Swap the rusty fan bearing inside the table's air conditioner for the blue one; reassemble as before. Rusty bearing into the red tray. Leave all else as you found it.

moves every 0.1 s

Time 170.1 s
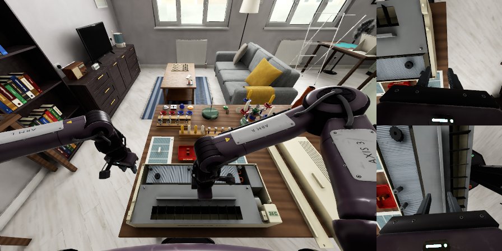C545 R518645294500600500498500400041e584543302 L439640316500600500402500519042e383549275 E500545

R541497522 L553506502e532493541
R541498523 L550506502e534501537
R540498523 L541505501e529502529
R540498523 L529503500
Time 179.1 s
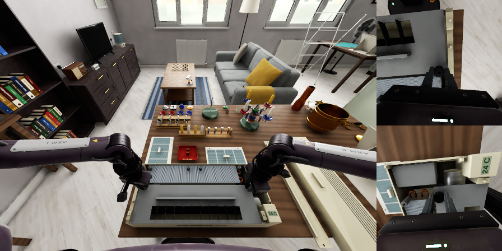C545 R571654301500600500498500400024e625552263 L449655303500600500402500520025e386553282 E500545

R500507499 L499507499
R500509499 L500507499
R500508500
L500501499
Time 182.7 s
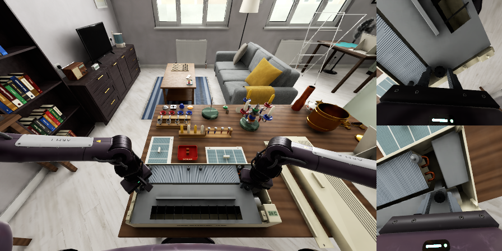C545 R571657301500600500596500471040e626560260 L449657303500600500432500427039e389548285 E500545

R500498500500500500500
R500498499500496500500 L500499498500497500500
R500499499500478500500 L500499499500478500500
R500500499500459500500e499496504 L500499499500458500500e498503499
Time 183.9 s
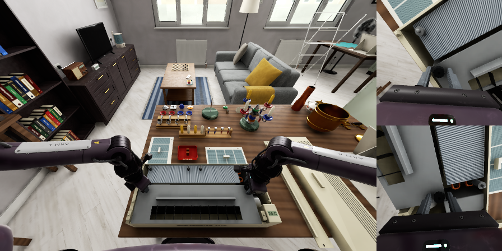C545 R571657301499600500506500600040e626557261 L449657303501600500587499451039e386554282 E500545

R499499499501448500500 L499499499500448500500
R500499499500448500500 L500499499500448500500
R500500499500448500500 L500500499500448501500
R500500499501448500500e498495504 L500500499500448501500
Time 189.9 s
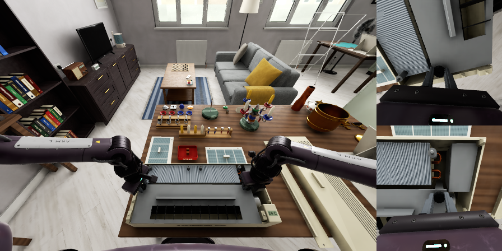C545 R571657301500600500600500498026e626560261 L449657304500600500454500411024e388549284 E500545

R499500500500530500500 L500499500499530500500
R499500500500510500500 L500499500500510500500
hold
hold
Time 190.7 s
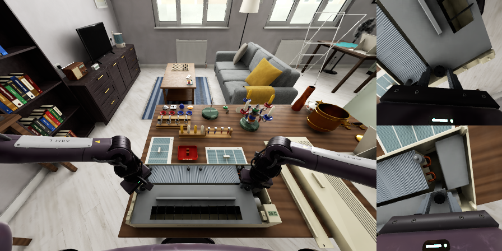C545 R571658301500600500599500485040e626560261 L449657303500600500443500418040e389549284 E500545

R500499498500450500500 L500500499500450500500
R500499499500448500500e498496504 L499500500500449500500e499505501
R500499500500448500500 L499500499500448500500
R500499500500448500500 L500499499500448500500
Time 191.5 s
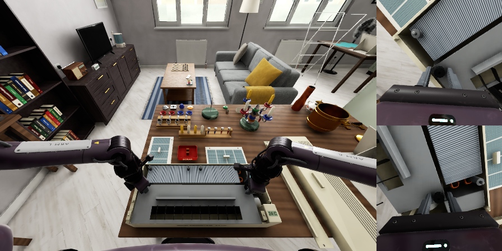C545 R571657301499600501516500599040e626558261 L449657303500600501581500442040e387554282 E500545

R500500499500448499500e499496505 L499500499500448500500
R500500499500448500500 L499500500500448500500e501505500
R499499499500448500500 L500499499500448500500
R500499499500449500500 L500499499500448500500
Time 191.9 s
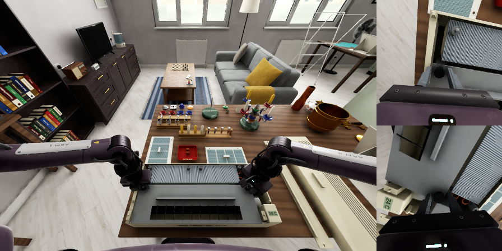C545 R571657301500600500441500581040e626556262 L449657303500600500599500517040e386556281 E500545

R500499499501448500500 L500500499501447500500e500503500
R500499499501448500500 L499500499500448500500
R500500499500448500500 L500499499500448500500
R500500499500448500500e497496505 L500500499500448500500
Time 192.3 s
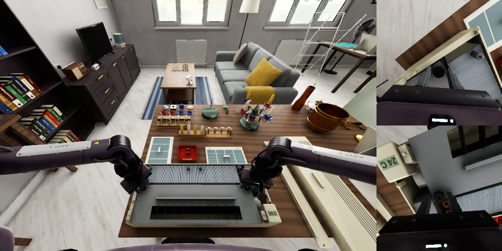C545 R571658301500600500401500515040e625556262 L449657304499600500557500582040e386559280 E500545

R499499499500448500500 L500500499500448500500
R499499499500448500500 L499499499500448500500e501503500
R500500498500449500500 L499499499500448500500
R500499499501448500500 L500500499500448500500
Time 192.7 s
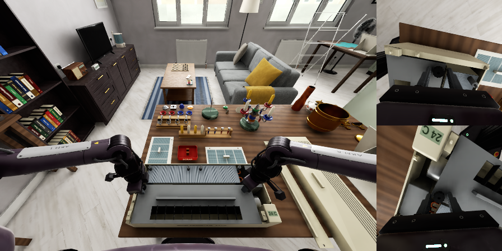C545 R571658301500600500414499449040e625554263 L449657304499600500492500600040e385561279 E500545

R500499499501448500500 L500500498500448500500
R500499499500448500500e498496504 L500499499500448500500e500502500
R500500499500448500500 L500499499500448500500
R500499500500452500500 L500500500500452500500
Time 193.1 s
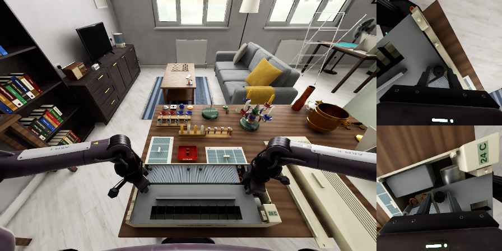C545 R571657301500600500476500403040e625553264 L449657304500600500423500564040e385562279 E500545

R500499499500470500500 L499500499500470500500
hold
L500499499500498500500
R500500499500500500460 L501499499500500500460
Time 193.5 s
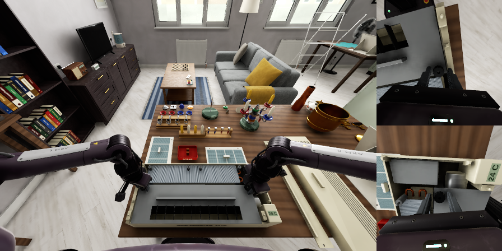C545 R571657301500600500512500401040e625553264 L449657303500600499405500532040e385563278 E500545

hold
L500500499
hold
hold
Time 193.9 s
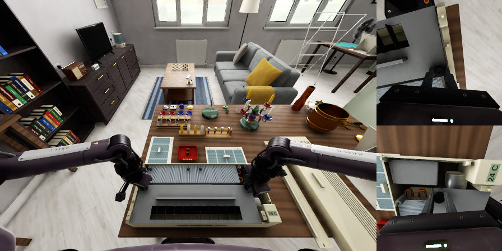C545 R571658301500600500512500401025e625553264 L449657303500600499405500532026e385563278 E500545

hold
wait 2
R499498500500522500500 L499500499500522500500
R499498500500544500500e500500501 L499500499500544500500e502495504
R499498500500552500500 L499500499500551500500
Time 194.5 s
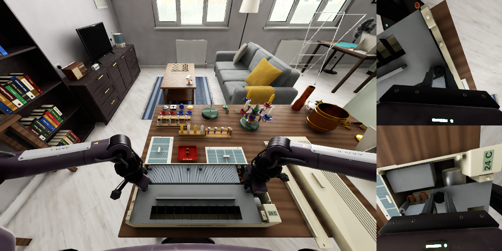C545 R571657301499600500480500402024e625553264 L449657304500600499421500561026e385562279 E500545

R499498500500552500500 L498500499500552500500
R499498500500552500500 L498500499500552500500
R499498500500552500500 L498500499500552500500e502495503
R499498500500552500500 L498500499500552500500
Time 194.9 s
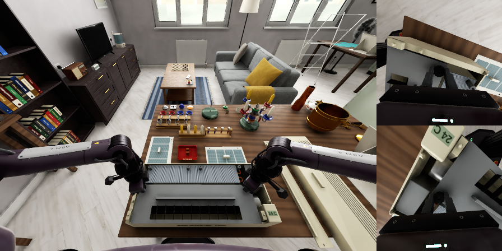C545 R571657301499600500422500437024e625555263 L449657303499600500477500597026e385561280 E500545

R499498500500552500500 L498500499500552500500
R499498500500552500500e499500501 L498500500500552500500e500493503
R499498500500552500500 L498500500500552500500
R499498500500552500500 L497500500500552500500
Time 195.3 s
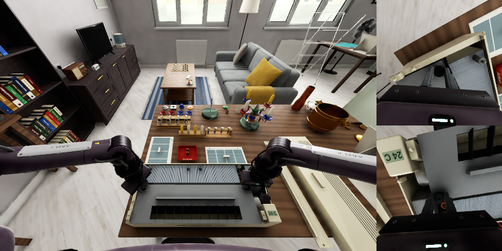C545 R571658301500600501402500521024e625556263 L449657303499600500561500579026e386558281 E500545

R499498500500552500500 L497500500500552500500
R499498500500552500500 L498500501500552500500
R499498500500552500500e499500501 L498500501500552500500e501493504
R499498500500552501500 L498500501500552500500
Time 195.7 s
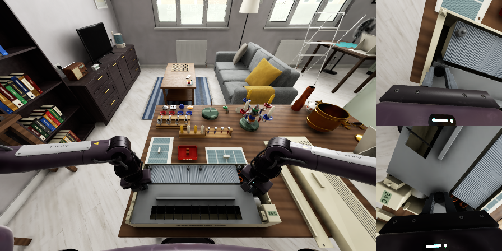C545 R571658301500600500438500578024e625557263 L449657303500600501598500522026e386557281 E500545

R499498500500552501500 L498500501500552500500
R499498500500552500500 L498500501500552500500
R499498500501552500500 L499500501500552500500e502493504
R499498500501552500500 L499500501500552500500
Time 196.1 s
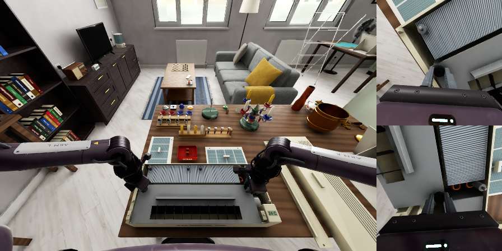C545 R571658301500600500521500598024e625558262 L448657303500600501578500438026e386554282 E500545

R499498500500552500500e500500501 L499500501500552500500
R499498500500552500500 L499500501500552500500
R499498500501552500500 L500500501500552500500
R499498500500552500500 L500500501500552500500e505493506
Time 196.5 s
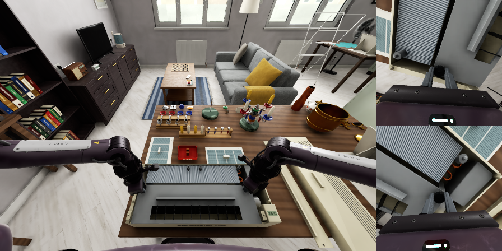C545 R571658301500600500579500562024e625559262 L448658303501600500521500402026e387552282 E500545

R499498500500552500500 L500500501500552500500
R499498500500552500500e499500502 L500500500500552500500
R499498500500548500516 L500500500500548500514
R499498500501530500500 L500500500500530501500
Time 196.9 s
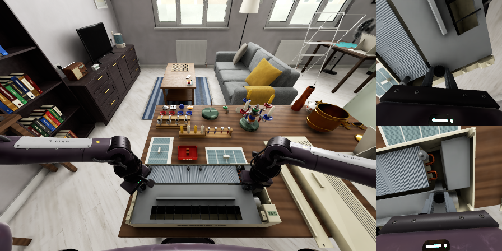C545 R571658301500600500598500480024e625560261 L448658304501600500439500421026e388549284 E500545

R499498500501511500500 L500500500500511501500
hold
hold
hold
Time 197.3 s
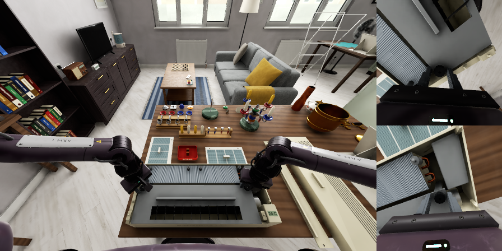C545 R571658301500600500596500471040e626560261 L449658304500600500432500427040e389549284 E500545

R500500498500496500500 L500499498500496500500
R500500498500478500500 L500500499500478499500
R500500499500459500500 L500500499500458499500e498505498
R500499499500450500500 L499499499500450500500
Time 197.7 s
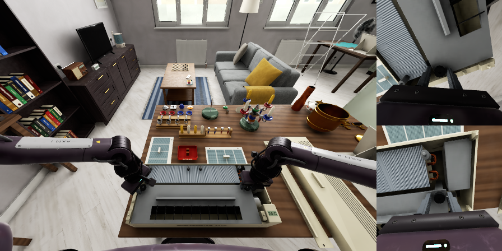C545 R571658301500600500600500503040e626560261 L449658303501600500459500409040e388550284 E500545

R500499499500448500500e498496504 L499499499500449500500
R500499499500448499500 L500500499500448500500
R500499499500448499500 L500500500501447500500
R500500499500448500500 L499500499501448500500e499504500
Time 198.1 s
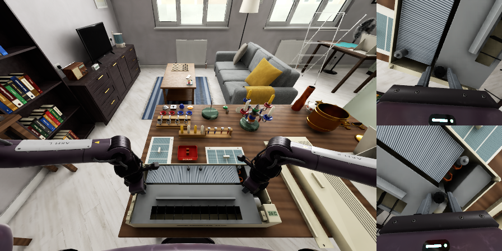C545 R571658301500600500568500573040e626558261 L449658304501600500536500407040e387553282 E500545

R500500499500448500500e499497503 L499499499500448500500
R500499499500448500500 L500499499500448500500e499506499
R499498499501448500500 L498499496500448501500
R498499498501448500500 L498500497500448500500
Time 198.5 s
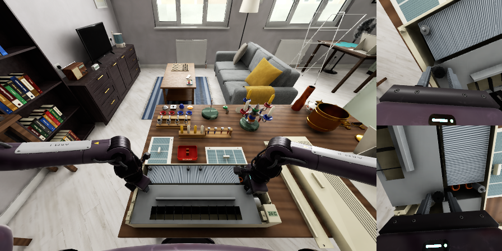C545 R571658301500600500497500600040e625557261 L449658303500600501591500459040e386555281 E500545

R499499499500448500500 L499499500500448500500
R500500499500448499500e498496504 L500500500500448500500e501504502
R501500500500448500500 L501500500500448500500
R500499499500448500500 L500499499500448500500
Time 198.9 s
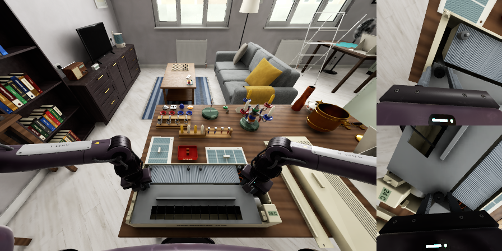C545 R571657301500600500426500568040e625556262 L449658304500600500593500536040e386557281 E500545

R500499498500449500500 L499499498500448500500
R499499498501448500500 L500499499501448500500e502503501
R499500499501448500500 L500500499500448500500
R500500500500448500500e497495506 L500500499500448500500
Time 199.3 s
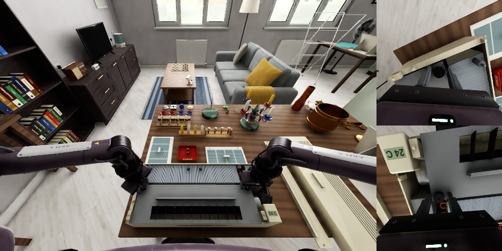C545 R571658301499600501400499496040e626556262 L449658304499600500540500592040e386559280 E500545

R500499500500448500500 L500500499500448500500
R500499499500448500500 L500499499500448500500
R500499498500449500500 L499499498500448500500
R500499499501449500500 L500499499500448500500e500502500
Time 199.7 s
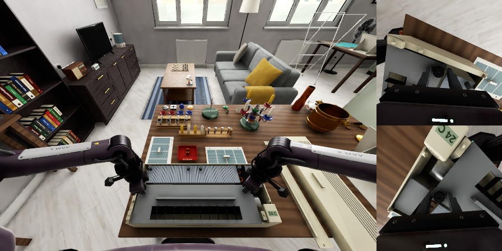C545 R571657301499600500432499426040e625554263 L449658303499600500463500593040e385562279 E500545

R500499499501448500500 L500500499500448500500
R500500499500448500500e496495506 L500500499500448500500
R500500499500451500500 L499500499500451500500
R500499500500470500500 L499499499500470500500
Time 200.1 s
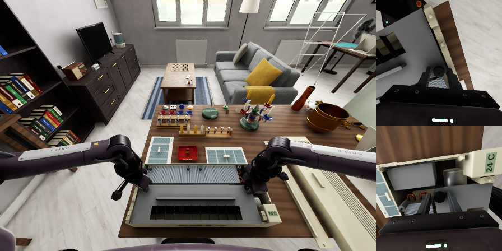C545 R571657301499600500503500400040e625552264 L449658303500600499409500541040e385563278 E500545

R500499499500490500500 L500499499500490500500
hold
R500499499500500500460 L500500499500500500460
hold
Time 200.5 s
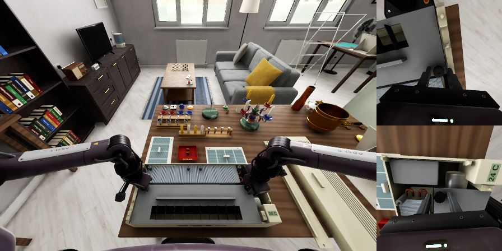C545 R571657301499600500512500401040e625552264 L449658303500600499405500532040e385564278 E500545

hold
hold
R499500500
L499499500
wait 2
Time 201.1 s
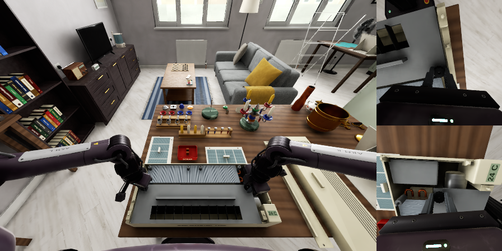C545 R571657301499600499512499401026e624552264 L449658303500600499405500532024e385564278 E500545

R499500500501522500500 L499499500501522501500
R499500500501544500500 L499498500501544501500e501494504
R499500500501552500500 L499498500501551500500
R499500500501552500500 L499498500501552500500
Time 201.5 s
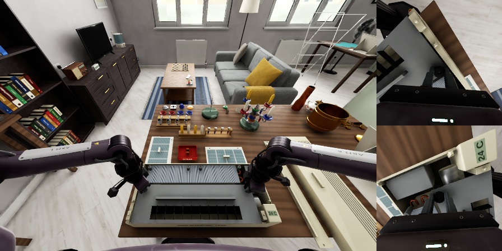C545 R571657301499600500461499408026e625554263 L449658303500600499434500575024e385562279 E500545

R499500500501552500500e499501501 L498498500501552500500e502493503
R499500500500553500500 L498498500501552500500
R499500500500553500500 L498498500501552500500
R499500500500553500500 L498498500501553500500
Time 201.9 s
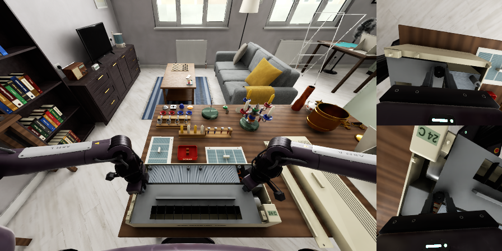C545 R571657301499600500407499463026e625555263 L449658303499600499506501600024e385560280 E500545

R499500500500552500500 L498498500501553500500
R499500500500552500500e499501502 L498498500501552500500e501492502
R499500500500553500500 L498498500501552500500
R499500500500552500500 L498499501500552500500
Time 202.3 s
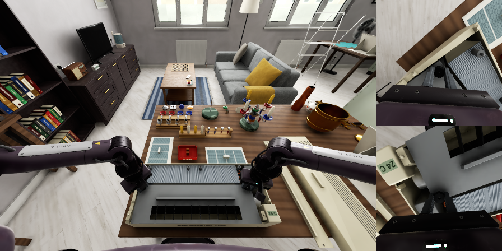C545 R571658301500600501405499530026e625556262 L449658303499600500569501573024e386558281 E500545

R499500500500552500500 L498499501500552500500
R499500500500552500500 L498499501500552500500
R499500500500552500500e499501502 L498499501500552500500e502493503
R499500500500552500500 L498499501500552500500
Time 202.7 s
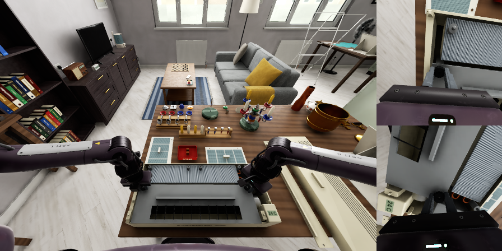C545 R571658301500600501463499593026e625557262 L449658304499600501600501492024e386556282 E500545

R499500500500552500500 L499499501500552500500
R499500500500552500500 L499499501500552500500
R499500500500552500500 L499499501500552500500e501492503
R499500500500552500500 L499499501499552500500
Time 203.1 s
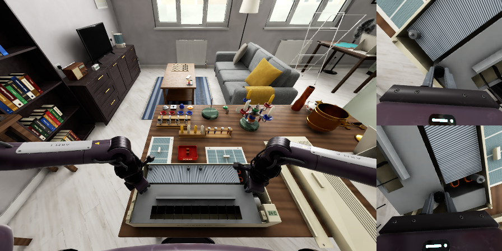C545 R571658301501600500531499595026e625558262 L449658304500600501572501431024e387554282 E500545

R499500500500552500500 L499499501499553500500
R499500500501552500500e501501500 L499499500500554500500
R499500500501553500500 L499499500500554500500e504492505
R499500500500554500500 L499499500500554500500
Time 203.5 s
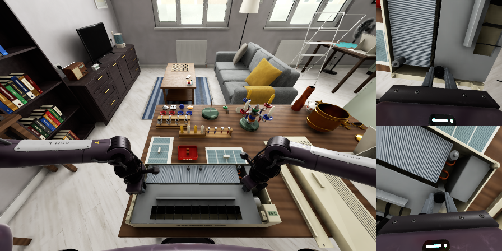C545 R571658302501600500588499547026e625559262 L449658303501600500504500400024e387551283 E500545

R500500499500554500500 L499499500500555501500
R499500498500549500500 L500499500501552500500
R499500498500531500500 L500499500501533500500
L499499500500513500500
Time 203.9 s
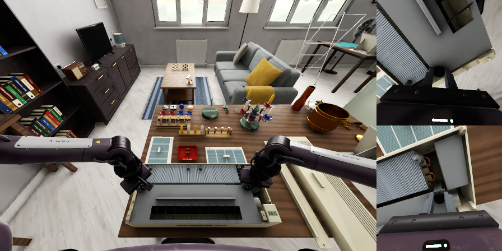C545 R571657302501600500597499474024e625560261 L448658303500600500434500425025e388549284 E500545

R499500498500504500500 L500499500500503500500
hold
hold
hold
L499500500500500500516
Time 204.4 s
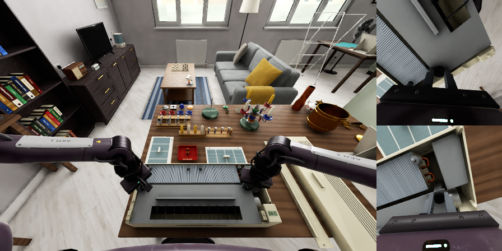C545 R571657302501600500596499472024e625560261 L449658303500600500432500427024e389549284 E500545

hold
hold
hold
R499500498500501500500
